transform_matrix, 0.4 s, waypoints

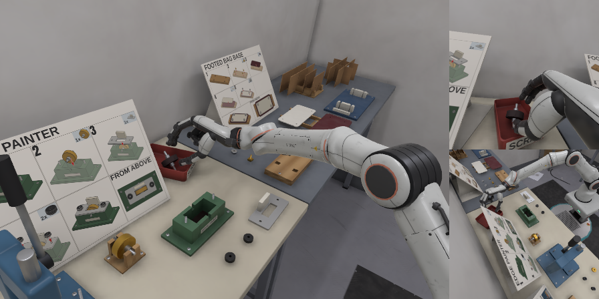R 932 -133 68, 52 47 -72, 85 -20 48, 55, tips 21 25 176, 33 101 178, 8 101 177, -14 58 89, -31 57 79. Camera 283 455 643, 52 -66 -54, -75 -66 8
matrix: -0.076 0.854 0.515 0.932 0.861 -0.204 0.465 -0.133 0.503 0.479 -0.720 0.068; gripper: 0.055; thumb: 0.021 0.025 0.176; index: 0.033 0.101 0.178; middle: 0.008 0.101 0.177; ring: -0.014 0.058 0.089; little: -0.031 0.057 0.079

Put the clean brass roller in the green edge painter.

matrix: -0.073 0.861 0.503 0.925 0.865 -0.196 0.462 -0.129 0.496 0.469 -0.731 0.186; gripper: 0.049; thumb: 0.021 0.031 0.177; index: 0.034 0.101 0.178; middle: 0.008 0.102 0.177; ring: -0.014 0.057 0.093; little: -0.030 0.055 0.084
